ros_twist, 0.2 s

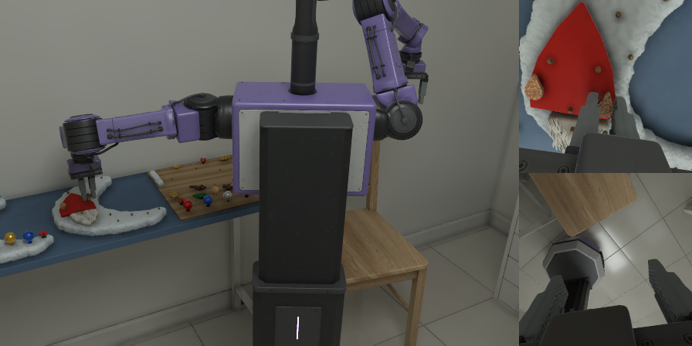R 451 -348 344, 0 0 -100, 0 -100 0, 94. L 281 646 73, 0 0 -100, 47 -88 0, 18. Base. Camera -1256 80 927, 89 2 -45, 2 -100 1

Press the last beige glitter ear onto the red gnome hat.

right_twist: {linear: {x: 0.000, y: 0.000, z: 0.000}, angular: {x: 0.00, y: 0.00, z: 0.00}}
right_gripper: {position: 0.094}
left_twist: {linear: {x: 0.001, y: -0.004, z: -0.031}, angular: {x: 0.00, y: 0.00, z: 0.00}}
left_gripper: {position: 0.000}
cmd_vel: {linear: {x: 0.000, y: 0.000}, angular: {z: 0.00}}
